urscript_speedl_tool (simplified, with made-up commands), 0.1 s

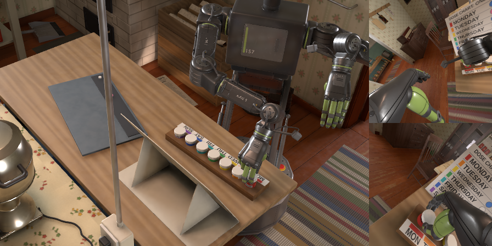R 276 1189 1071, 0 100 0, -56 0 -83, 34, tips 15 23 124, 24 70 125, 7 73 125, -10 43 56, -22 42 51. L 493 977 1163, 0 100 0, 26 0 96, 96, tips 15 12 123, 21 -106 124, 4 -106 125, -13 -107 122, -28 -104 102. Base. Camera 1262, 3 67 74, 100 -4 0

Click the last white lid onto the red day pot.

right: speedl(in_tool([0.006, -0.012, 0.011, 0.00, 0.00, 0.00]), a=5)
right: rq_move(206)
right: set_thumb([0.000, 0.000, 0.000])
right: set_index([0.000, 0.000, 0.000])
right: set_middle([0.000, 0.000, 0.000])
right: set_ring([0.000, 0.000, 0.000])
right: set_little([0.000, 0.000, 0.000])
left: speedl(in_tool([0.000, 0.000, 0.000, 0.00, 0.00, 0.00]), a=5)
left: rq_move(0)
left: set_thumb([0.000, 0.000, 0.000])
left: set_index([0.000, 0.000, 0.000])
left: set_middle([0.000, 0.000, 0.000])
left: set_ring([0.000, 0.000, 0.000])
left: set_little([0.000, 0.000, 0.000])
set_base([0.000, 0.000, 0.00])
